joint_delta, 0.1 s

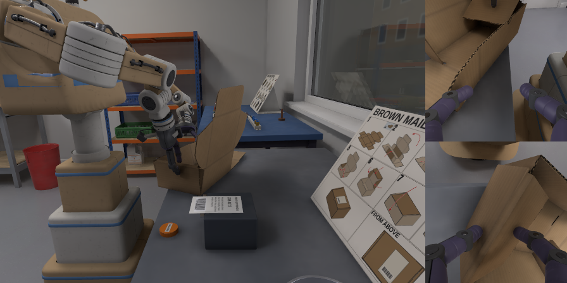R joints 70 38 -92 115 -60 -23 68, 338 -136 85, 14 34 -93, -2 94 34, 38, tips 0 -25 146, 0 30 147. L joints 45 55 -86 93 -23 26 121, 323 160 63, 6 -87 -49, -100 -6 -2, 59, tips 0 38 146, 0 -37 147. Torso joints 530. Base. Camera 465 -898 364, -2 97 -26, 100 1 -3

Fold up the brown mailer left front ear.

R499500499500500498499484t500506498i500489497 L530467495431463560494501i500499500 B500500500
